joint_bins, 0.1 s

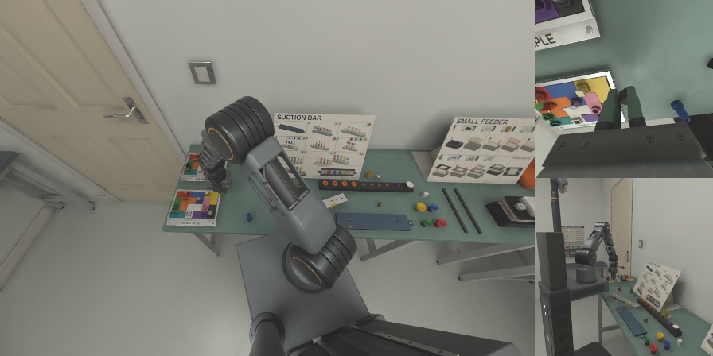R joints -28 43 107 -1 30 48, 448 207 76, 0 -1 -100, -33 -94 1, 13. Torso joints 571. Base. Camera 7 146 785, 52 -16 -84, -30 -95 0

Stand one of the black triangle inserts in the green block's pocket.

118 134 114 127 135 126 0 128 128 128 128
